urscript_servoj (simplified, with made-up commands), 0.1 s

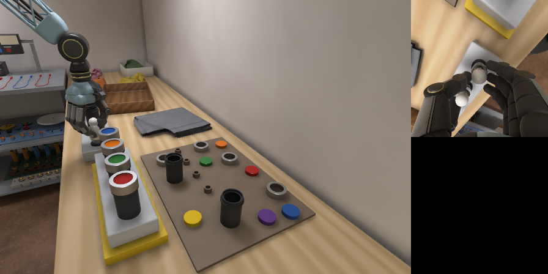R joints -34 50 -51 123 -114 -41 -35, 592 -67 911, 1 0 -100, -88 47 -1, 30, tips 0 -28 176, 30 22 177, 0 25 178, -30 21 177. Torso joints 584. Camera -123 -554 1279, 88 9 -46, 11 -99 2
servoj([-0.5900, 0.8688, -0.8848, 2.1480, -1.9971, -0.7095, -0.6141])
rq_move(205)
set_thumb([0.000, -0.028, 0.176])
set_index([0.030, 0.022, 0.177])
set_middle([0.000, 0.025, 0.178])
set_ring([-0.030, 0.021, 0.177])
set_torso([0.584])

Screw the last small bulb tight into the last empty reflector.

servoj([-0.6338, 0.9149, -0.9473, 2.1506, -1.9525, -0.7639, -0.2427])
rq_move(229)
set_thumb([0.000, -0.021, 0.174])
set_middle([0.000, 0.022, 0.178])
set_ring([-0.030, 0.022, 0.177])
